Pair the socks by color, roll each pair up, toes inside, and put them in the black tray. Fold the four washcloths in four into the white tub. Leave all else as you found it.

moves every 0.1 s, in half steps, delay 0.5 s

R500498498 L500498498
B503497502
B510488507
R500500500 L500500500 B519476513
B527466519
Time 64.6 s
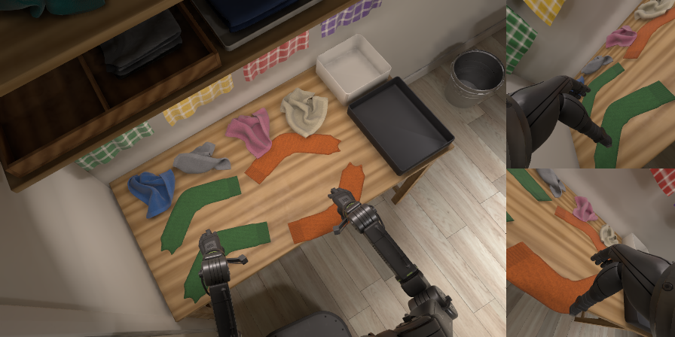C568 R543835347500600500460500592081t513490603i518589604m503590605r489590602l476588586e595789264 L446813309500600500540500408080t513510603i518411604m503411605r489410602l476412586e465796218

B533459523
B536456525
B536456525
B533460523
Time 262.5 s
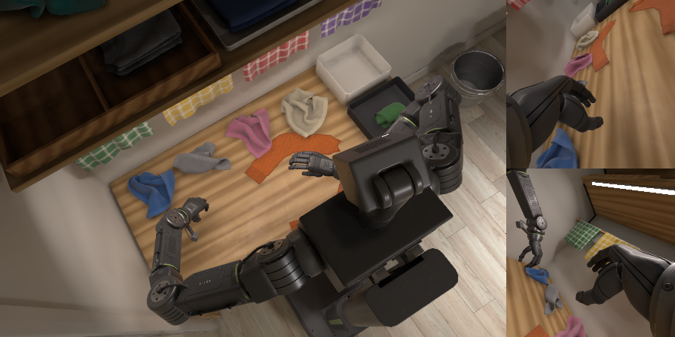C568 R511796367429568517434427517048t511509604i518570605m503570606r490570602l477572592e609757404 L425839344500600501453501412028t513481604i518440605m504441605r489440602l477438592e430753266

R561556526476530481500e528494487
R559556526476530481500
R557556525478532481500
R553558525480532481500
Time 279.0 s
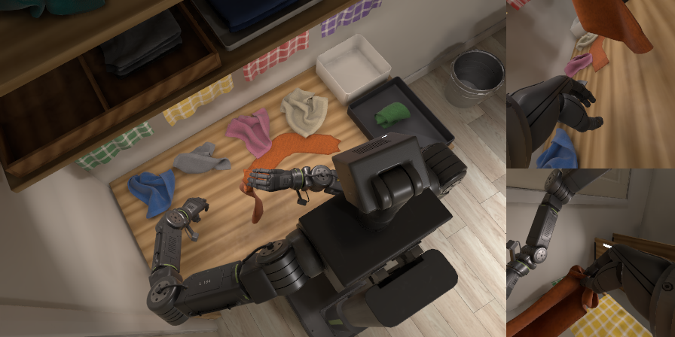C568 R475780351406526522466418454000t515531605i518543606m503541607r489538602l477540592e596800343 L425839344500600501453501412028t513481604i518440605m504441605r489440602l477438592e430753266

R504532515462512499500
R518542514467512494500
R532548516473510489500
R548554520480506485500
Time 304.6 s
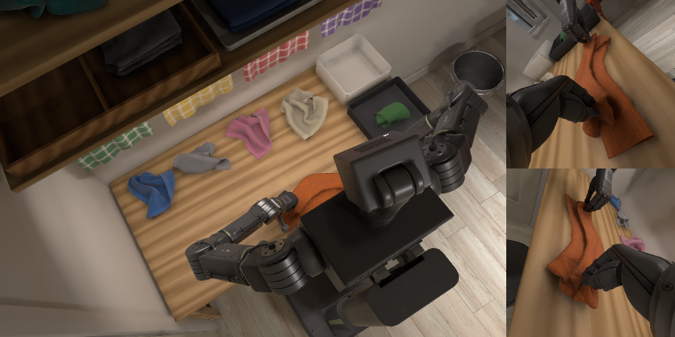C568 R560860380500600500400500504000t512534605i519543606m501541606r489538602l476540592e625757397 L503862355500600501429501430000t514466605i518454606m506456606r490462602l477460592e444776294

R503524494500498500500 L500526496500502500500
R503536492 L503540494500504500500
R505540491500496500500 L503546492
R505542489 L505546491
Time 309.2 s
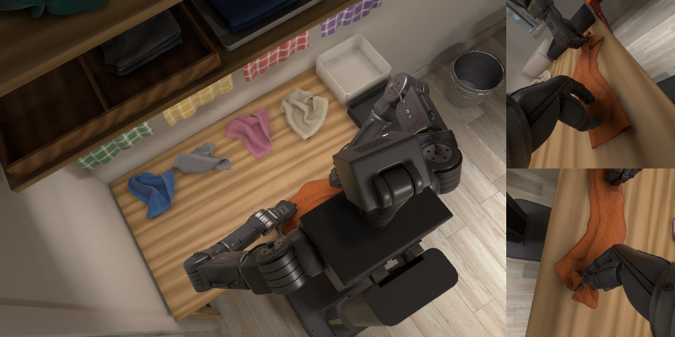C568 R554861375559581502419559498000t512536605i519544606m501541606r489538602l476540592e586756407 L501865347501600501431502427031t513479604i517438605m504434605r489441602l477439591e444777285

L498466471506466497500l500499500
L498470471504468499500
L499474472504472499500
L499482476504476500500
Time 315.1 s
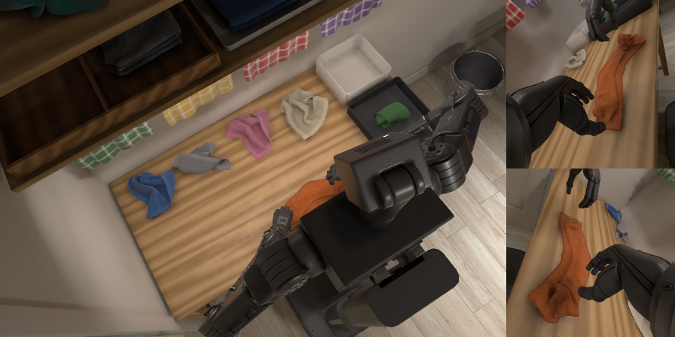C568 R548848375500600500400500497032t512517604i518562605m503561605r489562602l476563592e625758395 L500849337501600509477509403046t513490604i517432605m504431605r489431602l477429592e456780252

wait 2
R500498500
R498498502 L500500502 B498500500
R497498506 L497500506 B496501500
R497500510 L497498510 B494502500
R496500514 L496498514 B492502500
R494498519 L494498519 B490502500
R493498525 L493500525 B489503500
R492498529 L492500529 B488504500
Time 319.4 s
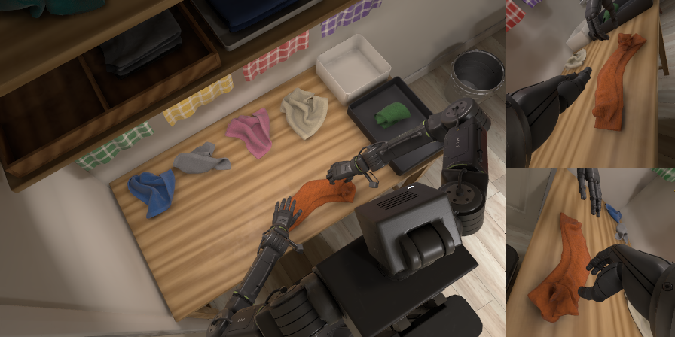C568 R548848375500600500400500497032t512517604i518562605m503561605r489562602l476563592e621750381 L500849337501600509477509403024t550415563i522382584m504373588r486384587l468400575e461784247

Lt494503499i499506503l506505477
Lt499502500m500500494l500500492
R502500498m500501500r500501500l501501500
R515504496501502506500 Lt500502501
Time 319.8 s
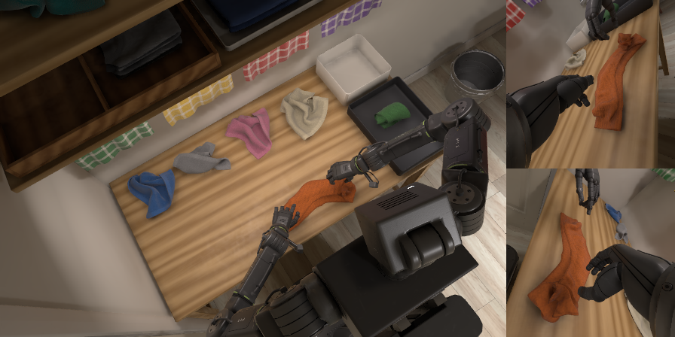C568 R548848375500600500400500497032t512517604i518562605m503561605r489562602l476563592e621750381 L500849337501600509477509403000t543423574i524395595m505441601r489430601l468423587e461784247

R529510494500502514500l500501500 Lt500501500l500500498
R550520490499504524500
R562530490500504532500
R564546490502506534500
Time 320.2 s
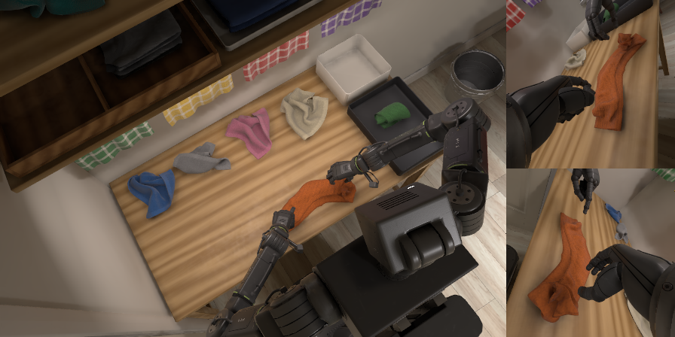C568 R548848375500600500400500497032t512517604i518562605m503561605r489562602l476563592e621750381 L500849337501600509477509403000t527433579i524407602m505467557r492469550l482469549e461784247

R557558493502506534500
R539566495502506529500
R523564497501506522500
R508554497
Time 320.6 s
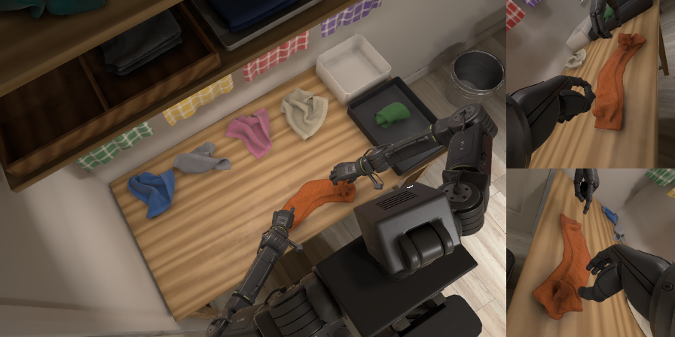C568 R551850374493600500400493498033t512517604i518562605m503562605r489563602l477564592e628753377 L500849337502600509477509403000t528434580i524408602m505467554r492469550l482469547e461784247

R502540496501502506500t500502500i500498500m500498500r500498500l500498500
R499524496501500506500t500504500m500499500r500494500l500494500
R496510498501500508500t501510499i500495500m500498500
R496502498501500510500t501515497i500493499m500496499r500496500l500496500
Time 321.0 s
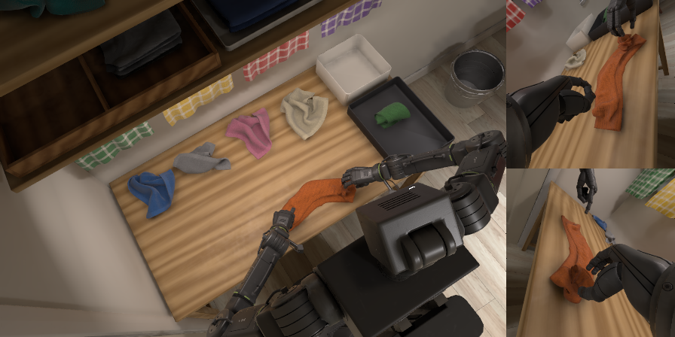C568 R560859373473596500404473501033t512517604i518562605m503562605r489563602l477564592e638765363 L500849337501600509477509403000t528434580i524408602m505467554r492469550l482469546e461784247

R496500498501500512500t500501500i500497500m500496500
R494500499502500516500i500501500m500500501r500497500l500497500
R494500499502500518500t500499500i500499500m501500500r500496500l500497500
R496500498502500520500t500500501i500497500m500496500r500498500
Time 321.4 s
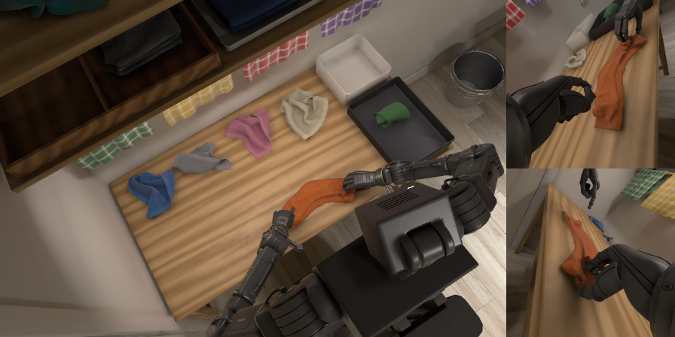C568 R561867373467594501406467502030t513518604i517561605m503561605r489561602l477562592e635772358 L500849337501600509477509403000t528434580i524408602m505467554r492469550l482469546e461784248

R496500498501500522500t500501500i500499500m500499500r500498500l500498500
R496500500502500520500t500505499i500498500m500498500r500498500l501498500
R496502498500500514500t500502500i500497500m500496500r500495500l501496500
R496500498t500502501m500495500r500494500l500494500
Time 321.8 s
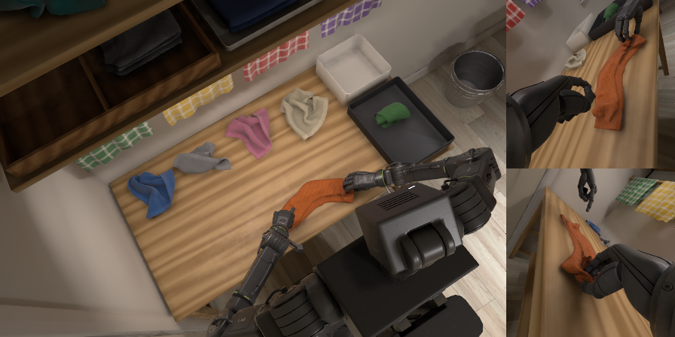C568 R560867373460592501408460502020t513525604i517556605m503558605r489556602l476558592e634774357 L500849337501600509477509403000t528434580i524408602m505467554r492469550l482469546e461784248

R496500498i500496500m500495500r500494500l500494500
R494496499t500503500i500496500m500495500r500494499l500494500
R494494499t500504500i500496500m500495500r500493499l500494500
R494494499t500505500i500496500m500495500r500494500l500494500
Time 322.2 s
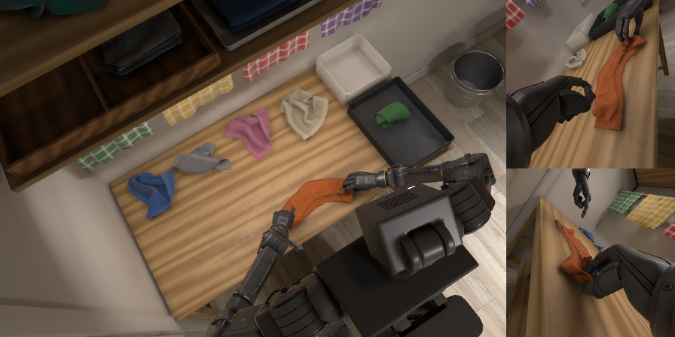C568 R559867373448586501414448501017t513526604i517555605m503557605r489553603l477555592e631778354 L500849337501600509477509403000t528434580i524408602m505467554r492469550l482469546e461784248

R496494500i500496500m500495500r501495500l500494499
Rt500506500i500495500m500494500r501496500
Rt500507500i500494500m500494500
Rt500508499i500493499m500494499
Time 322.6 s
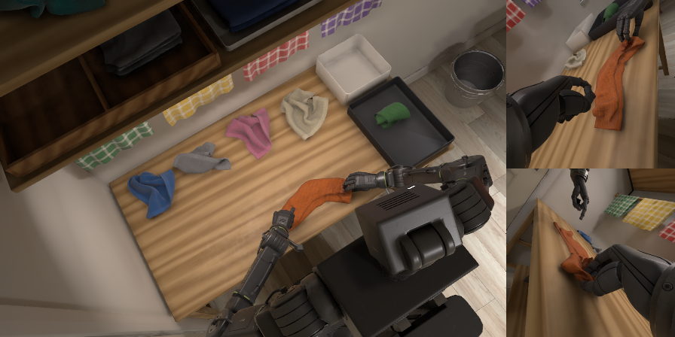C568 R558867373446584501416446502010t513528604i517550605m503551605r489546603l477548592e630779354 L500849337501600509477509403000t528434580i524408602m505467554r492469550l482469546e461784248

Rt500504499i500492498m500494499
Rt500512497i499494498m500496498
Rt501519494i499492497m501494497
Rt502525492i499490496m501493496
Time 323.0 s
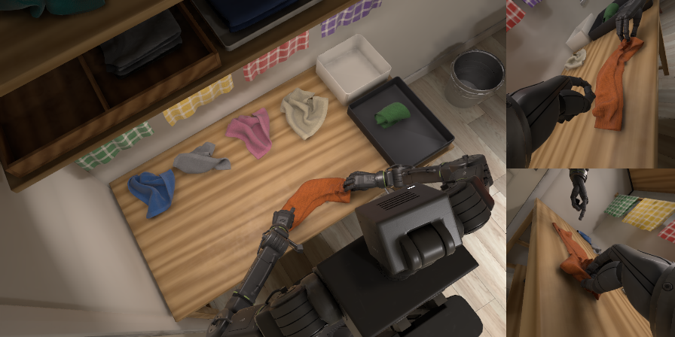C568 R557866373446584501416446502003t513530605i518547606m503545606r490540603l476540592e631778354 L500849337501600509477509403000t528434580i524408602m505467554r492469550l482469546e461784248

hold
hold
Rt501524492i498490496 L498498498
hold
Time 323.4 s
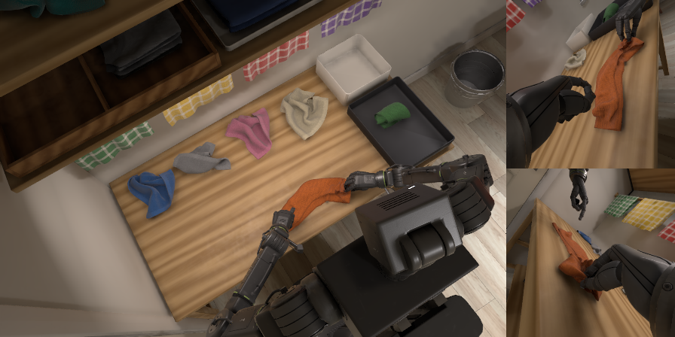C568 R557866373446584501416446502001t513529606i518543606m503542607r490539603l476540591e631778354 L500849337501600509477509403000t528434580i524408602m505467554r492469550l482469546e461784248

Ri498489496
L498500498
Rt502525491m501491496
hold
Rm502491496
Ri500487495
hold
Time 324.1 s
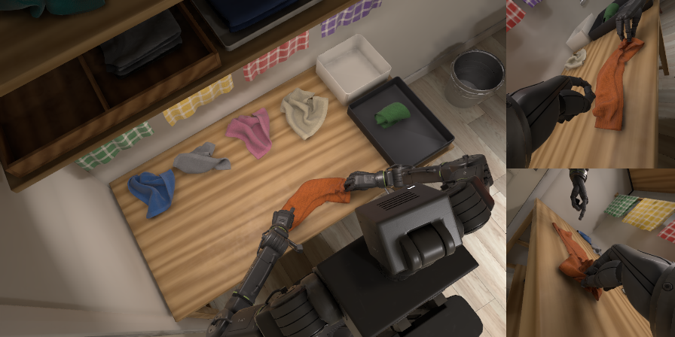C568 R557866373446584501416446502000t513531606i517544606m502543607r490539603l476540591e631778354 L500849337501600509477509403000t528434580i524408602m505467554r492469550l482469546e461784247

Ri498488495
L502498498
R498494498501500494500 L509500495502498500500
R496490498502500486500 L517504492
R494482497501498476500i497487495 L526508489504496499500
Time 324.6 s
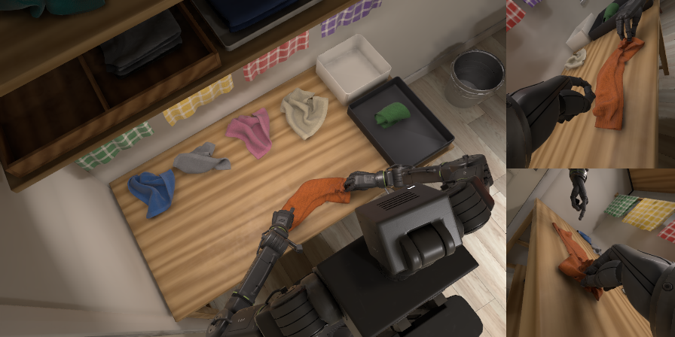C568 R557866373446584501416446502000t513531606i519544606m502543607r490539603l476540591e631778354 L499849337501600509477509403000t528434580i524408602m505467554r492469550l482469546e460784247

R492478497502498468500 L534510488506496499500
R488476499500496464500 L538512487508494499500
R484476498501496462500 L542512487508494499500
R482478498501496462500 L542512489508494499500
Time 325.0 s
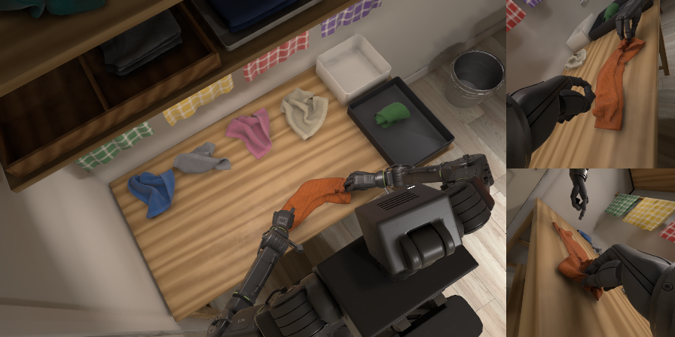C568 R557866373447585501415447502000t513532606i519544606m503542607r490539603l476540591e631778354 L500849337501600510478510403000t528434580i524408602m505467554r492469550l482469546e461784247

R480480498503496462500 L542512489508494499500
R478482497503496462500 L540512489508494499500
R476482499501498462500 L541512491508494499500
R476486499501498462500 L541512491508494499500
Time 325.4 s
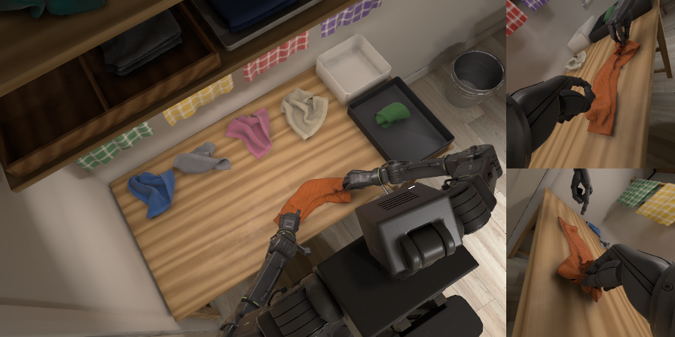C568 R556863373464593501407464500000t512532606i518544606m503542607r490539603l476540591e635772358 L506851336502599513480513403000t528434580i524408602m505467554r492469550l482469546e466787244

R476488499501496462500 L541512493506494499500
R476492499501496460500 L541512493508494499500
R476492499503496460500 L541512495508494499500
R474494499503496460500e394460543 L541514497508494499500
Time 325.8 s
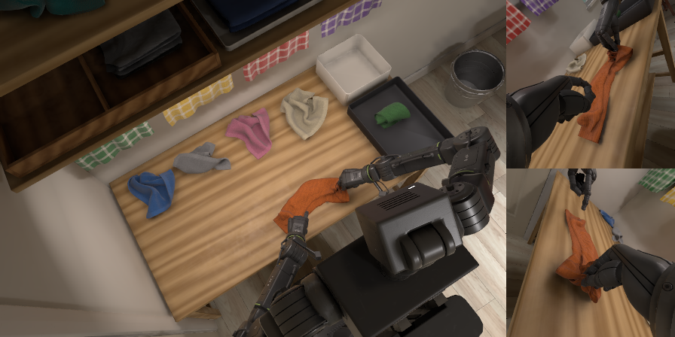C568 R553860373487599502401487497000t513532606i518544606m503542607r490539603l476540591e631765368 L513853334502598518484518403000t528434580i524408602m505467554r492469550l482469546e475791241

R472496499503496460500e395468531 L542512499508496499500
R472498499501496460500e397476521 L542512503506494499500
R472500497501496460500e402486510 L542512505508494499500
R472502497501496462500e409496501 L539512509508494499500
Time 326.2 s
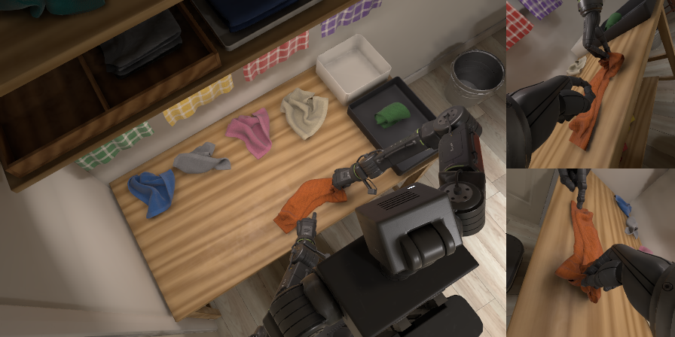C568 R549858373509600503401509496000t513532606i517544606m503542607r490539603l476540591e618756379 L520855334502597522488522403000t528434580i524408602m505467554r492469550l482469546e485794238

R472504497501496462500e416506494 L539512511508494499500
R472506497501496462500e425518487 L538512515506494499500
R472508497501496462500e432528479 L536510519506494499500
R474512495503496462500e437538472 L534510522508494499500
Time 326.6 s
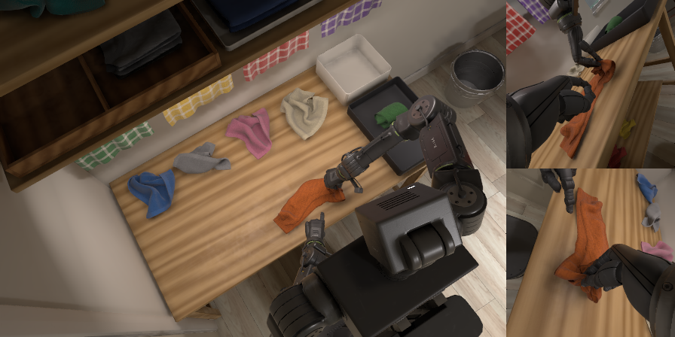C568 R546858373533594506406533494000t513532606i517544606m503542607r490539603l476540591e600750385 L528858335501596527491527404000t528434580i524408602m505467554r492469550l482469546e495796236

R476514495503496462500e442544465 L529508526508496499500
R480516496502498464500e446548461 L525508527508496499500
R484516496502498468500e453548458 L521506527506496499500
R488514497501498474500e462542463 L515504522504496499500e539498523
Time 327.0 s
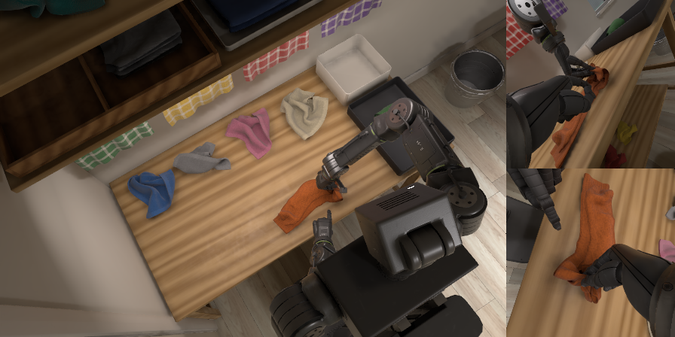C568 R542859373553584507416554492000t513532606i517544606m503542607r490539603l476540591e585751384 L534860337501595531495531405000t528434580i524408602m505467554r492469550l482469546e507797236

R494510497500498480500e473532470 L512502518504496500500e524498519
R498506498 Le511500511
hold
R500500498 L500500500
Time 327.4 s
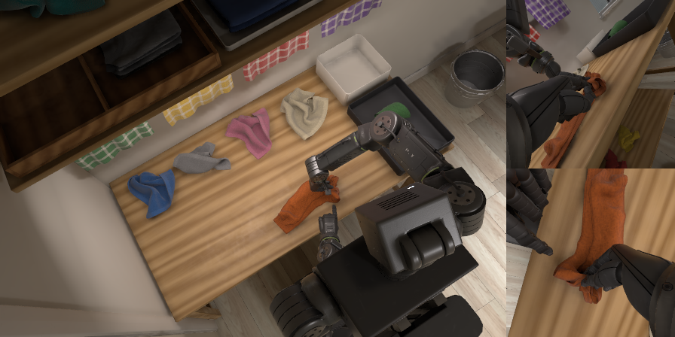C568 R539861373571570510430571492000t513532606i517544606m503542607r490539603l476540591e575758379 L539862342501594535498535407000t528434580i524408602m505467554r492469550l482469546e518797240

hold
hold
R495500495500498502500 L498500500
R491502495500494504500e499508496 L496500501500496500500
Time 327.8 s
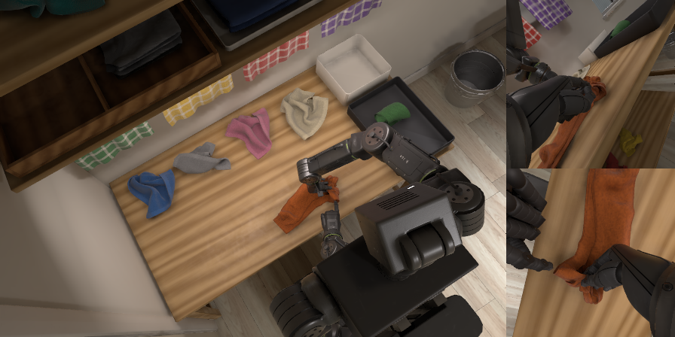C568 R538862373578562510439579491000t513532606i517544606m503542607r490539603l476540591e570764373 L541862346500593537499537407000t528434580i524408602m505467554r492469550l482469546e523797243

R483504492499492506500e501512492 L494502501500494500500e503500504
R481504492499490506500e501514490 L494502503500492500500e505500507
R479504491499490506500 L494504503500494500500e503500506
R479504491499490506500 L494502503500494500500e503500506
R483504492499490506500 L494502503500494500500e499502506
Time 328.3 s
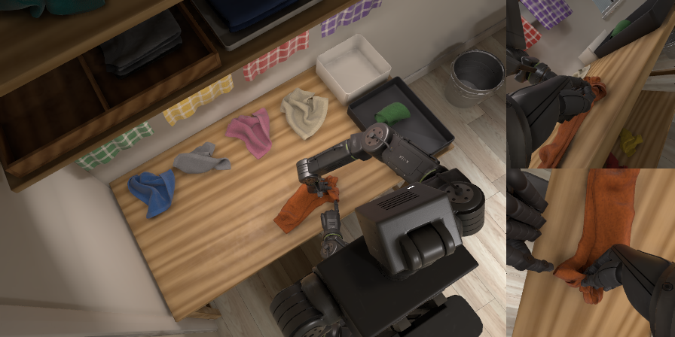C568 R537863373578562511439578491000t513532606i517544606m503542607r490539603l476540591e569764373 L541862346500593537500537407000t528434580i524408602m505467554r492469550l482469546e524797243

R487502492499492506500 Le495502505
hold
hold
hold
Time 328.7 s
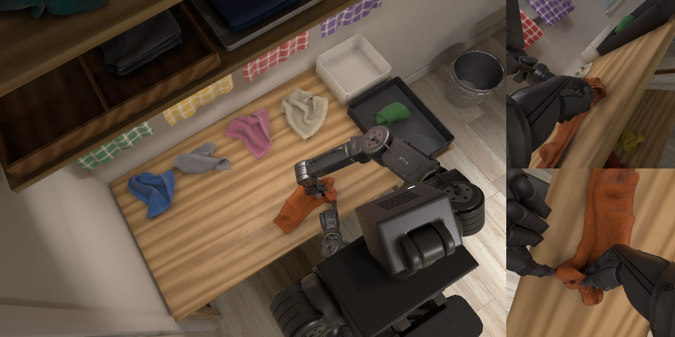C568 R534863372575565515437576487000t513532606i517544606m503542607r490539603l476540591e569766371 L539863347498593537503537407000t528434580i524408602m505467554r492469550l482469546e525797244

hold
L496500503e491504507
L493500511e482506514
L490508517e475510523
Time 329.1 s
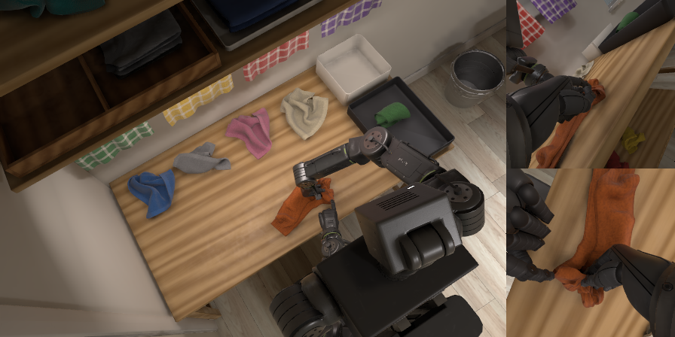C568 R531864371572567518435574484000t513532606i517544606m503542607r490539603l476540591e568767371 L539863347498593537506537407000t528434580i524408602m505467554r492469550l482469546e524797245

L489516521e470510531
L492524519e471510535
L492528515e473508537
L495530509e478506534
L495528505e482504530
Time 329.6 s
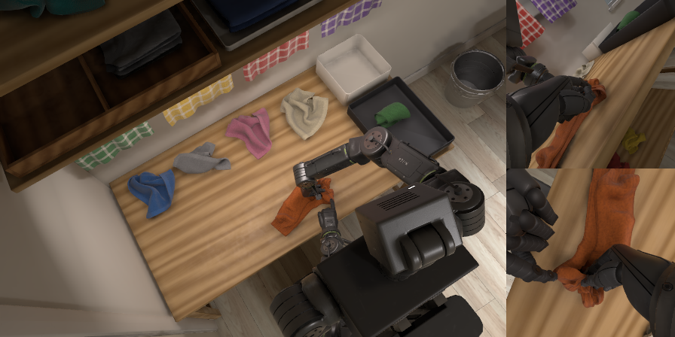C568 R532864371572567518435574484000t513532606i517544606m503542607r490539603l476540591e569767371 L538863348497593537506537407000t528434580i524408602m505467554r492469550l482469546e523797246

L498524502e487504523
Rt502524492 L498518500e492502517
R500498498500500502500t501516495i500494497m501498497r499505500l499505501
R498496498500500504500t500500498i501507501m500510500r499511501l499513501 L500506498
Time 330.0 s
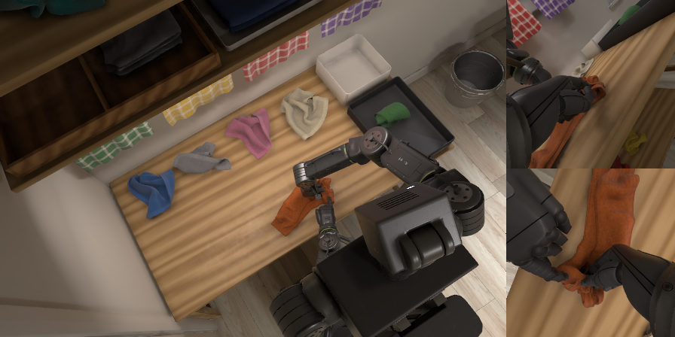C568 R531864371572567518435574484000t513532606i517544606m503542607r490539603l476540591e569767371 L536868352497593537506537407000t528434580i524408602m505467554r492469550l482469546e518799251

R498494498499500506500t500490498i500513500m500515498r499518500l500518501
R498494498499500506500t500487498i499515500m500513499r500513500l501513500
R498494498499500508500t500487499m501513499r501507499
R498494500499500508500t500494500i500505499m501510500r501505500l501504499
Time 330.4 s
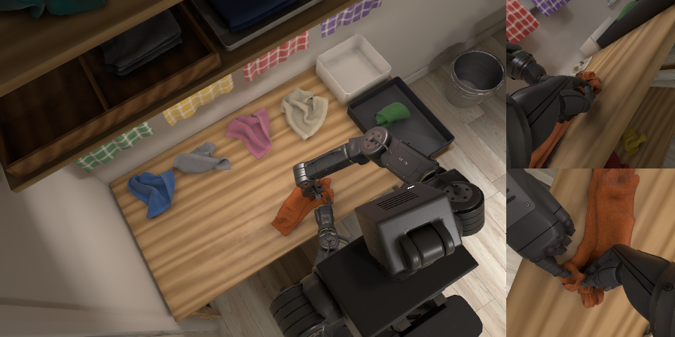C568 R531864371572567518435574484000t513532606i517544606m503542607r490539602l476540591e569767371 L536872353497593537506537407000t528434580i524407602m505467554r492469550l482469546e516800255

R500494500499500508500t500499500m501509500r500503500
R498494498499500506500 Li501502501
R500496498497500506500m500505501
R498494498497500508500t500497500i500503500m499507501r500504500l500504500
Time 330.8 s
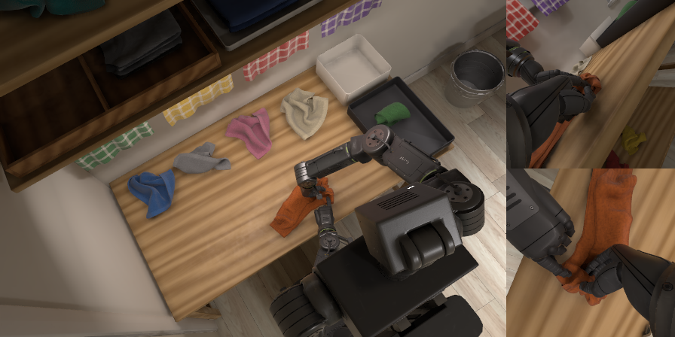C568 R531863371570570517432572483019t513523605i517556606m503554605r489555603l476557592e570766372 L536872353497593537506537407000t528434580i524407602m505467554r492469550l482469546e515800256

R496492498497500512500t500495500i500505500m499508501r500505500l500505500
R493486495496500518500t500496500
R494480497495500528500 Li500502500
R496472498492500535500m500501501
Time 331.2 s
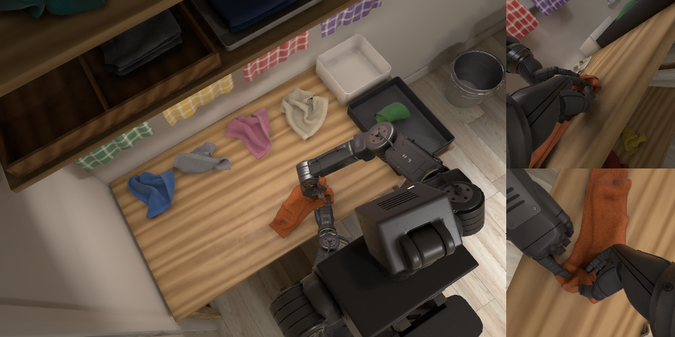C568 R531863371567573517429569483027t513520604i518558606m504561604r489559602l477560592e572765373 L536872353497593537506537407000t528434580i524407602m505467554r492469550l482469546e515800256

R506466501491500539500m500497501
R514466504491500541500m500495500
R521468507491500541500 Li499501500
R527474509489500541500m500497500
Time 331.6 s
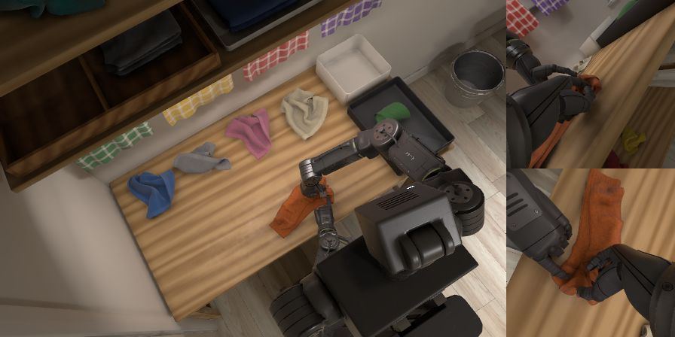C568 R530862371562577515425564481036t513516604i518563606m503567605r489563602l477565592e575764375 L536872353498593537506537407000t528434580i525408602m505467554r492469550l482469546e515800256

R531480510489498541500
R535488510489498541500m500499500e576484501
R535498510489500541500e563486500
R531508510489500541500e551494494
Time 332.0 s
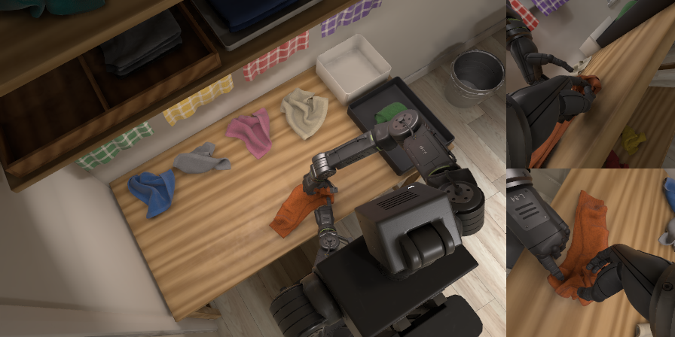C568 R530857371543590511413545478037t513515604i518563606m503566606r489564602l477565592e588761380 L536872353498593537506537407000t528434580i525408602m505467554r492469550l482469546e515800256

R525518509491500539500 Li500500501
R517524508493502539500
R513530506493500539500
R514532504493500541500
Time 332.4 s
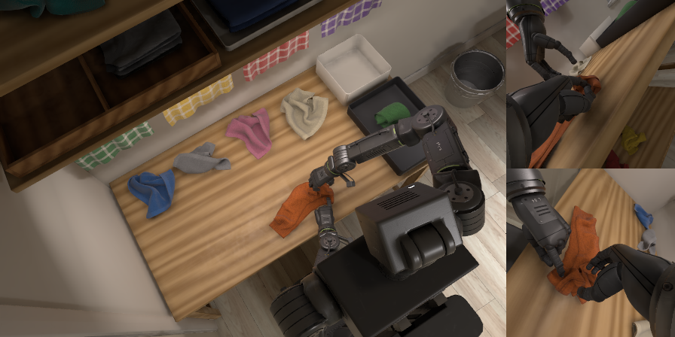C568 R534853373516599504405517475035t513515604i518563606m503563606r489564602l477565592e603758381 L536872353497593537506537407000t528434580i524408601m505467554r492469550l482469546e515800256

R510534503493500539500 Li501501501
R506534501494500535500
R502532498497500524500
R499530496498500514500 Li500500499
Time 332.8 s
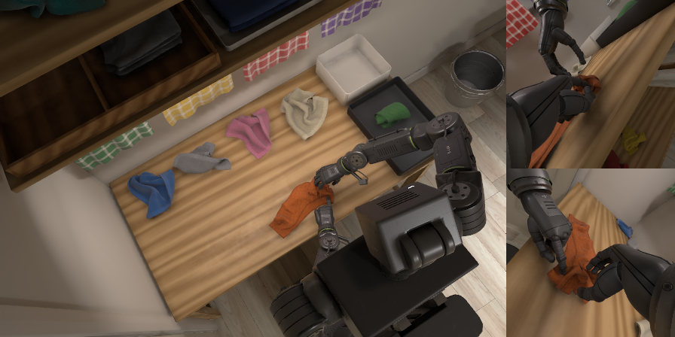C568 R537857375493600497403493475035t513515604i518563606m503563605r489564602l477565592e614762378 L536872353498593537506537407000t528434580i524407602m505467554r492469550l482469546e515800256

R497524496 Li500499499
R497518496 Li500500499
Li500502500
hold
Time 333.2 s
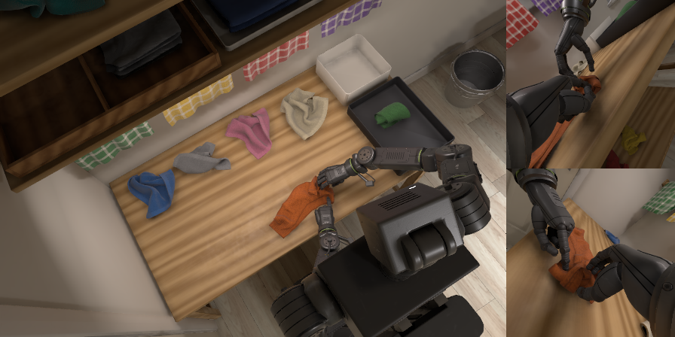C568 R538862375471595492408470476035t513515604i518563606m503563605r489564602l477565592e620778362 L536872352497593537506537407000t528434580i524407603m505467554r492469550l482469546e515800256

hold
hold
R498502498500500498500t500502500i500498500m500499500r500496500l500496500 Li500501501
R496502498t500508499i500495499m500497499r500494500l500494500
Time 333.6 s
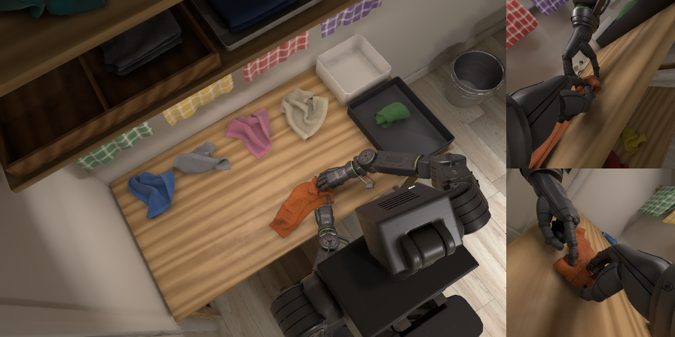C568 R538867375467594491409466476035t513515604i518564606m503563605r489564602l477565592e617783357 L536872353497593537506537407000t528434580i525407602m505467554r492469550l482469546e515800256

R494502497500500500500t501513498i500492499m500496499
R494500497499500506500t501514497i500492499m500495499r500496500l500496500
R495498495499500510500t501511497i500493498m500495499r500496500l500496500
R497500496499500512500t500508498i500494499m500495500r500496500l500496500
R497500496498500514500i500495499m500496500r500496500l500496500
